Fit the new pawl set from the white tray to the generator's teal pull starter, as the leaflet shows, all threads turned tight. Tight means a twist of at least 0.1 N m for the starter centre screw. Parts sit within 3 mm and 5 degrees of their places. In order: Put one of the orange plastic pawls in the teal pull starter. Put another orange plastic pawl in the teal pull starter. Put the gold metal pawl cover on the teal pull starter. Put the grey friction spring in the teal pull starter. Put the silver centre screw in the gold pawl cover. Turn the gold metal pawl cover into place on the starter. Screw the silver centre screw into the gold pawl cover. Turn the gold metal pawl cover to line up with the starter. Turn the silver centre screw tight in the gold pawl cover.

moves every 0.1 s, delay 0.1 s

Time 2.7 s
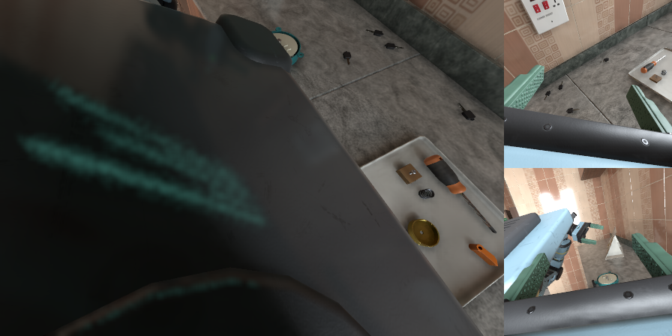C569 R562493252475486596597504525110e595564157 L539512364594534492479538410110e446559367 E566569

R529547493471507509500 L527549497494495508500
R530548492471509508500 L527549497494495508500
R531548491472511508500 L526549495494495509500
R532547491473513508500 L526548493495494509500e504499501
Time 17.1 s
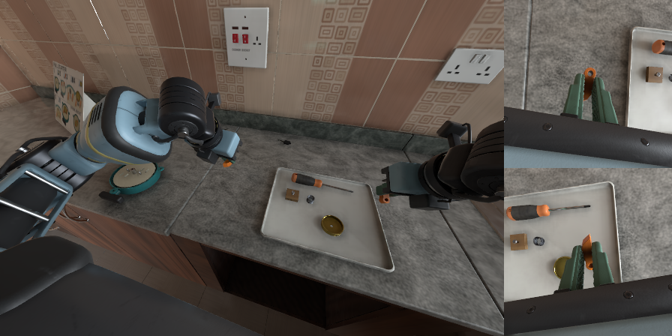C543 R578575312508585551599500484012e631550242 L488575339522586547590500457012e401556310 E517543

B510525556
B512529564
B512531571
B512532575
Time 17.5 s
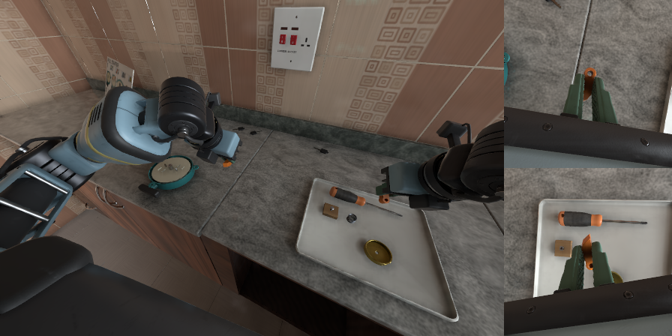C543 R578575312508586551599500484012e630550244 L488575339522586547590500457012e399556309 E517543

B512534577
B513534578
B513533576
B512531571
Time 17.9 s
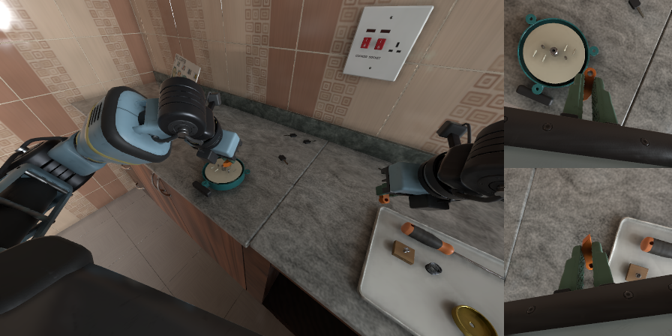C543 R578574312508586551599500484012e630550244 L488575339522586547590500457012e400556309 E517543

B511529566
B509525558
B508521549
B507516538
